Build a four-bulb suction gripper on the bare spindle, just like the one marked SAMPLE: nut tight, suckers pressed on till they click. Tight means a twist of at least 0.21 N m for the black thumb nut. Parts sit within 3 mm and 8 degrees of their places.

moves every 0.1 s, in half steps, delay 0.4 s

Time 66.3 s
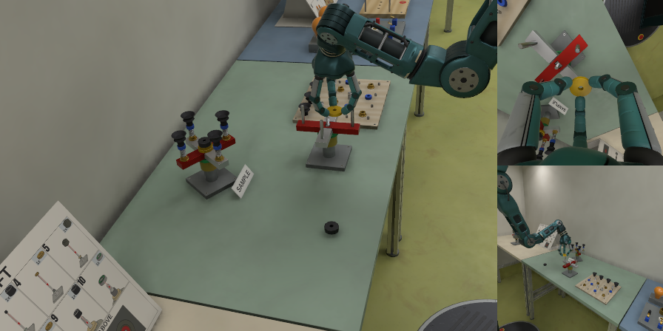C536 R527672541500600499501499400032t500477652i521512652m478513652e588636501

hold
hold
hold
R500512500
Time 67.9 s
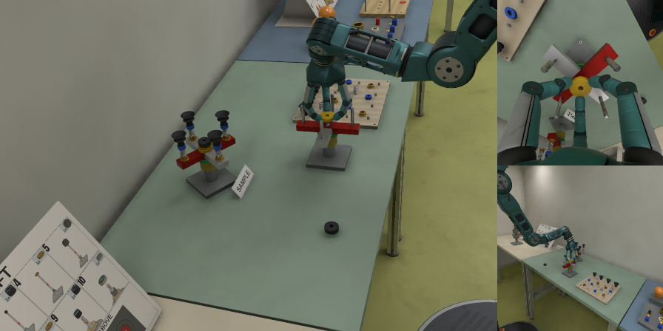C536 R525684552500600500494500400032t500477652i521512652m478513652e583633507

hold
R500508500
R500516500
R500516500
R500514500
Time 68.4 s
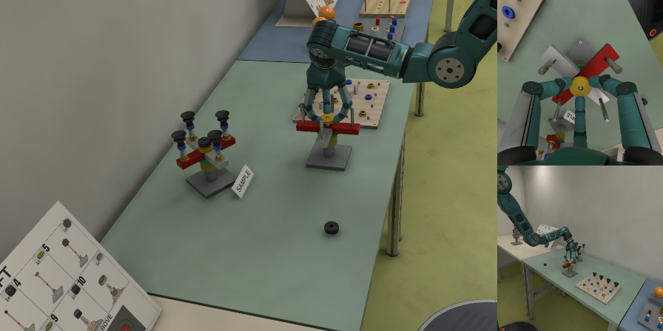C536 R525685552500600500494500400032t500477652i521512652m478513652e584633506

hold
hold
hold
R500502500500498500500t500503499i495497498m505497498
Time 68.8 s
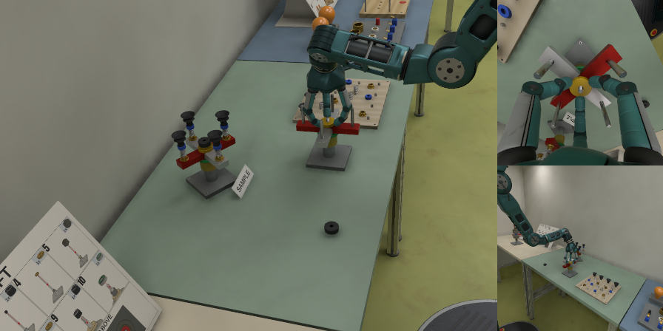C536 R525688552500600500494500400032t500477652i521512652m478513652e584633506

R500502500500496500500t500501500i498499500m502499500
R500500500500494500500t500499500i501500500m499500500
R502496501500494500500t500499500i501501500m499501500
R500484500t500498500i502501500m498501500
R500464500t500498500i502501500m498501500
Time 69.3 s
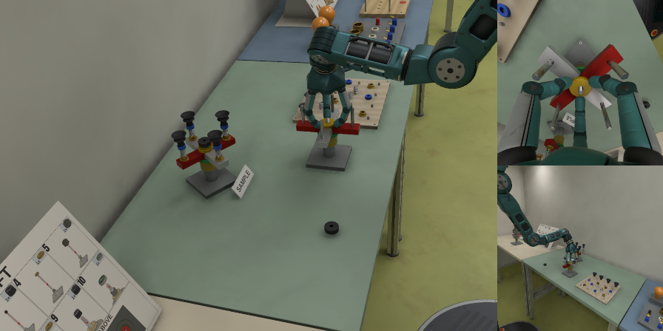C536 R525689551500600500495500400033t500476652i521512652m478513652e584633506

R499438498t500494500i505503500m495503500
R498422491500498500500t500492500i506504500m494503500
R496432460500490500500
R496454422499480498500m498501500
